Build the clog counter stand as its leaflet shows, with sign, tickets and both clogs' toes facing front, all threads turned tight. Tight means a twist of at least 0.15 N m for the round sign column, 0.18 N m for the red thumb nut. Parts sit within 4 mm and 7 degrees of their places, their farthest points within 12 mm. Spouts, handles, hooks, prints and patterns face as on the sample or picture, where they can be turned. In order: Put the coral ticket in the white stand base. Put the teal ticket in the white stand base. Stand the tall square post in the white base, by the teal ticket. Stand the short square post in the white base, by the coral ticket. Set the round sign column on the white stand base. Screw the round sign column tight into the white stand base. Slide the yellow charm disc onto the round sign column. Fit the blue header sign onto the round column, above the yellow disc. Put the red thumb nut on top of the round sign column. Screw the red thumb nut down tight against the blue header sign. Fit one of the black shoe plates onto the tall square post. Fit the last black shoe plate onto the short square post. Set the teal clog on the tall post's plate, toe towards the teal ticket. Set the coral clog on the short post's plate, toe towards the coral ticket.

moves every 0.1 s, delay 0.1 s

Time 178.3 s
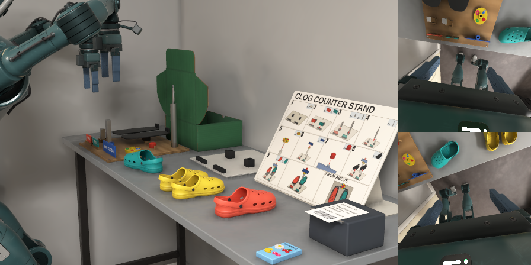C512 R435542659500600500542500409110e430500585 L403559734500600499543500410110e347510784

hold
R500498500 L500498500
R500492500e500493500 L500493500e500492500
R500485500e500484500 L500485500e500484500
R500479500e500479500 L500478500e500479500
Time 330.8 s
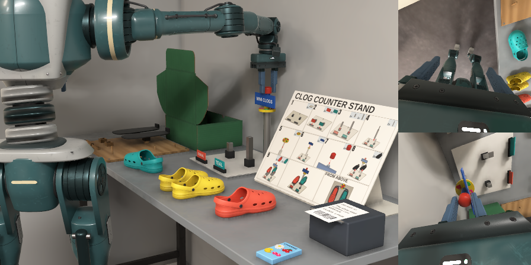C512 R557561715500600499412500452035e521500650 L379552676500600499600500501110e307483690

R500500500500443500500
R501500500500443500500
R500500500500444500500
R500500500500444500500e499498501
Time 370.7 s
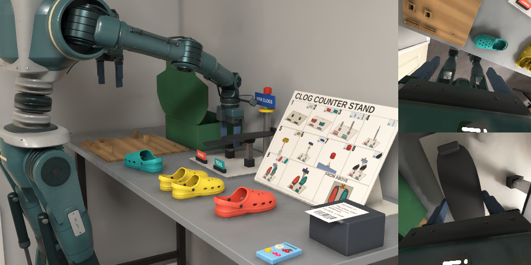C512 R525607717500600499546499411077e492525656 L424552711500600500563500422110e391483776

hold
hold
hold
hold
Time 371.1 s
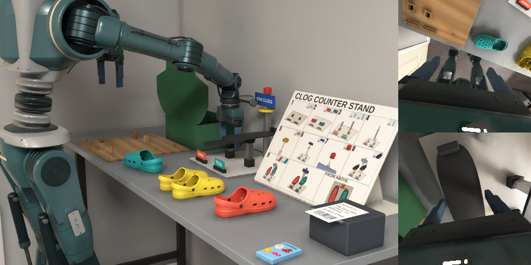C512 R525607717500600499546499411090e492525656 L424552711499600500563500422110e391483776

hold
R500486498 L503500513
R497471495500502500508 L506500528
R491460486500507500500 L508500543
R482457477501511501500 L511500553501500499500
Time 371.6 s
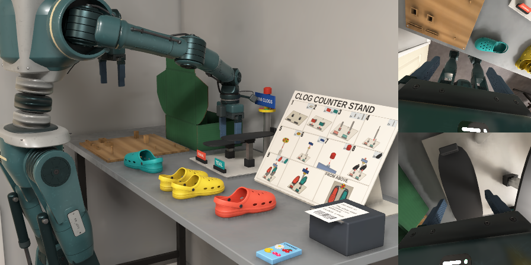C512 R525601716500600499545499411090e495521652 L426552716499600500563500422110e386484779

R474466464501517501500e518473448 L512500559
R466481454500522501500 L512500560501500500500
R456494456499527501500 L510500552
R446501468500530501500 L508500540
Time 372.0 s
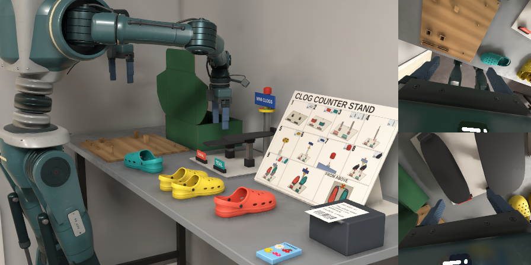C512 R515587702500600500523500403098e502510631 L430552741500600500563500422110e370488785

R439508482500531501500 L505500524e493499501
R434513493499531501500 L502500510
R433515499499531501500
R433515501500531501500
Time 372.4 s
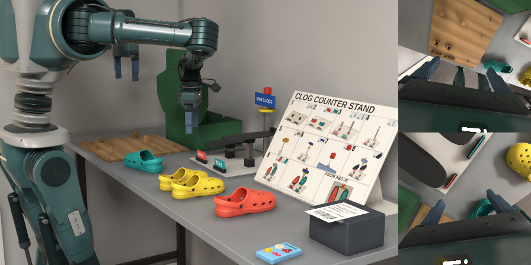C512 R490589693500600500479500402098e503511622 L432552752500600500563500422110e366488786

R434515501500530501500
R438514500500529501500
R449511500500525501500
R462508500500519500500
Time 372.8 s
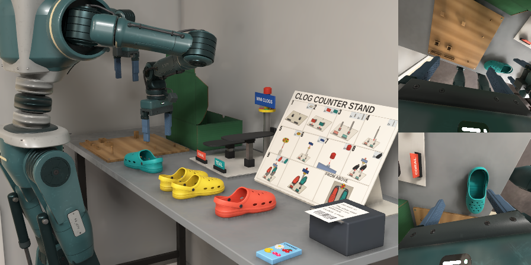C512 R462596692500600500439500421098e501519632 L432552752500600500563500422110e366488786

R478505500500511500500
hold
hold
hold
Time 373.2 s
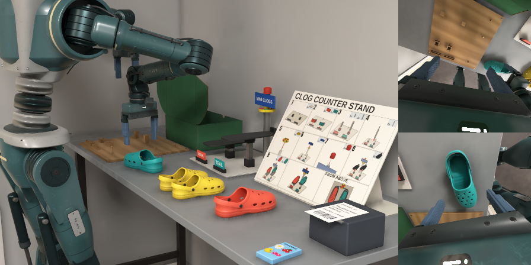C512 R451598692500600500426501433098e498525637 L432552752500600500563500422110e366488786

hold
R500506501499500500500
R500514502
R499522501
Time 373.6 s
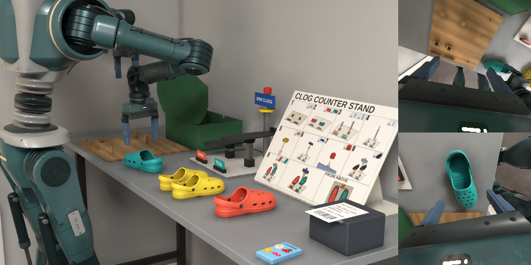C512 R451599692500600500426500433098e498525637 L432552752500600500563500422110e366488786

R499527500
R500529500e495511503
R500528500
R500523500
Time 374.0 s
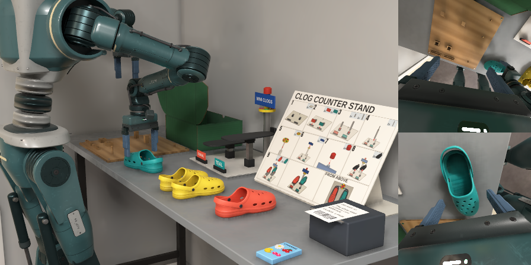C512 R451610693500600499426500433098e496530638 L432552752500600500563500422110e366488786

R500517500
R500509500
hold
hold
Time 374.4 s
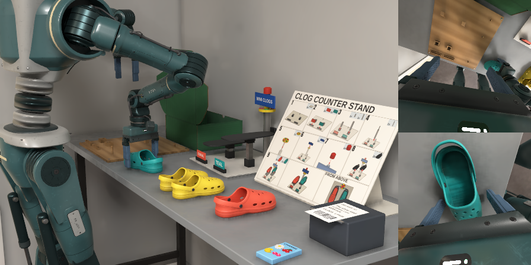C512 R451617693500600499426500433098e495534639 L432552752500600500563500422110e366488786

R500499500500500500466
hold
hold
hold
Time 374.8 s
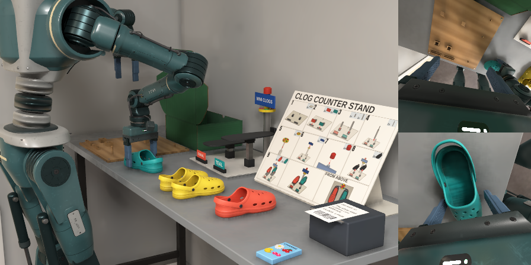C512 R451617693500600500426500433082e495534639 L432552752500600500563500422110e366488786

hold
hold
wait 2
R505488500500498500496
R513474499500495500500
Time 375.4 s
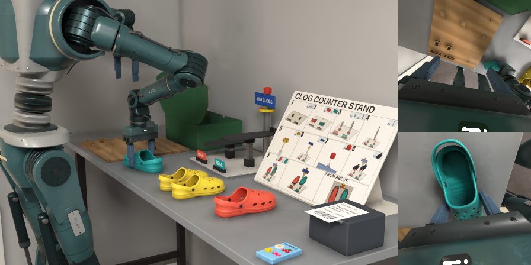C512 R451617693500600500426500433068e495534639 L432552752500600500563500422110e366488786

R527463498500488501500
R540458496500482501500
R548454495500479500500
R551455495500478500500
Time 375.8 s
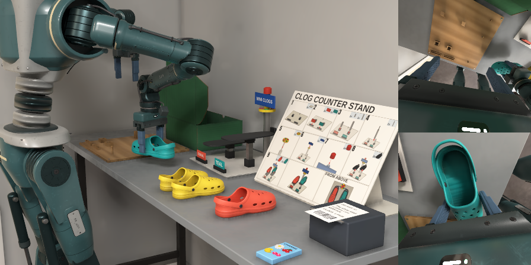C512 R462603692499600500438500422067e500522632 L432552752500600500563500422110e366488786

R554460495500476500500
R558466495500474500500
R563477495500472499500
R567488494500470499500
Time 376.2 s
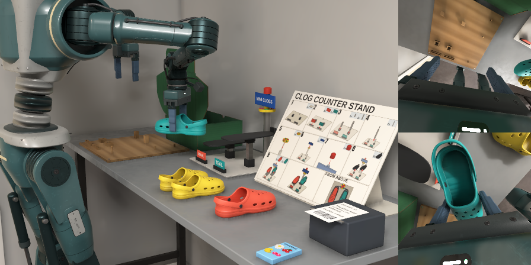C512 R485585690499600500469500405067e503509620 L432552752500600500563500422110e366488786

R568495494500469499500
R568496494501469499500
R567496494501469499500
R562497494500471499500
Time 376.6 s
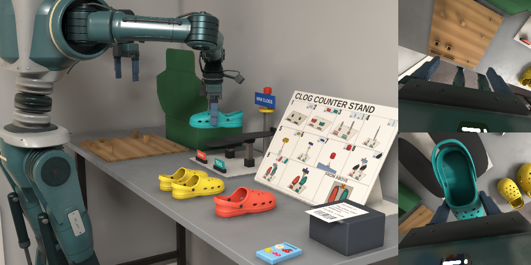C512 R514582688499600500512500401067e503506616 L432552752500600500563500422110e366488786

R549498496500477499500
R534499497500484499500
R518500499500491499500
hold
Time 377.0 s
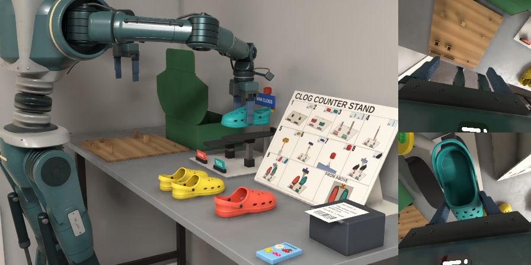C512 R536581686499600500544501410067e503507621 L432552752500600500563500422110e366488786

hold
hold
R499503501499501500500e501498506
R498507502498501501500
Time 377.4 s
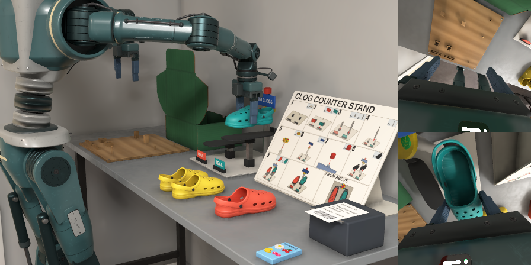C512 R537581686500600500547500412067e503508622 L432552752500600500563500422110e366488786

R498509502
R498511501499500500500
R500511500
R500512500
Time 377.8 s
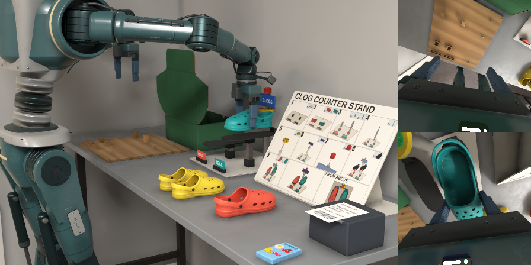C512 R537584687499600498546499411067e503508624 L432552752500600500563500422110e366488786

R500512500
R500511500
R500507500
hold
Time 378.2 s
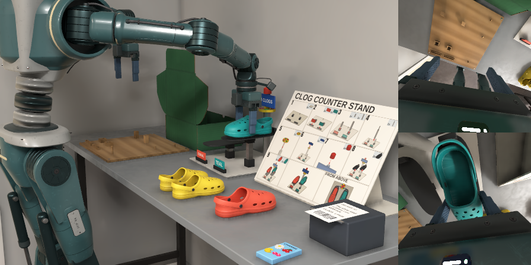C512 R537589687499600498546499411067e503511625 L432552752500600500563500422110e366488786

hold
hold
R500501500500500500516
hold
hold
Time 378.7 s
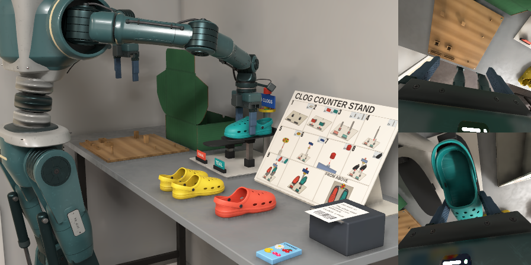C512 R537590687499600498546499411069e503511625 L432552752500600500563500422110e366488786

hold
hold
hold
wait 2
R500486500
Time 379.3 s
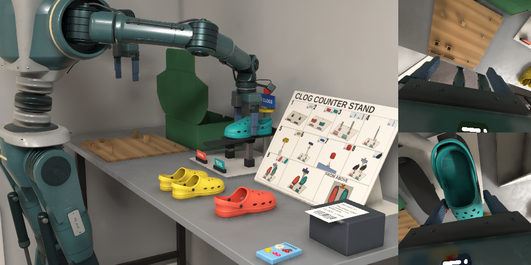C512 R537590687499600498546499411083e503511625 L432552752500600500563500422110e366488786

R500471498500502500500
R499460490501509500500 L500500500
R498459480501518500500
R498471465501531500500
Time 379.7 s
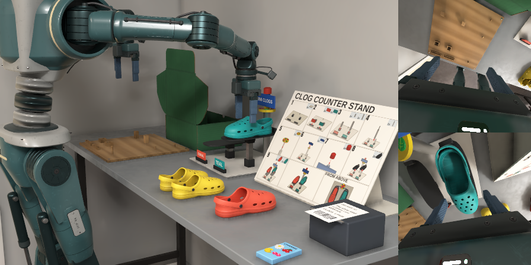C512 R536577684499600499538499407083e503506621 L432552752500600500563500422110e366488786

R498488453501542500515
R497497446500547500500
R497500447500548501500
R497505447500548501500e485498457
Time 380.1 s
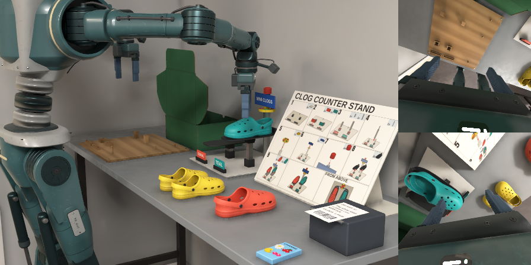C512 R536571664500600500478500403098e500503602 L432552752500600500563500422110e366488786

R497510447500548501500
R497514447500548501500
R497518447499547501500
R497520447499547501500
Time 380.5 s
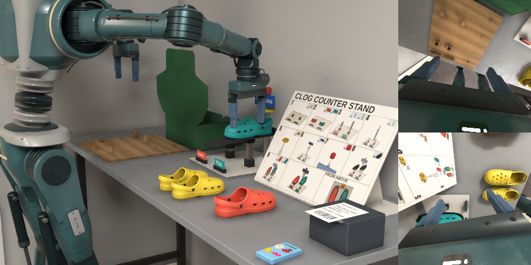C512 R535576641500600500419500441098e493503584 L432552752500600500563500422110e366488786

R497521448500548500500
R497522447500548500500
R497522447500547500500
R497522448500548501500
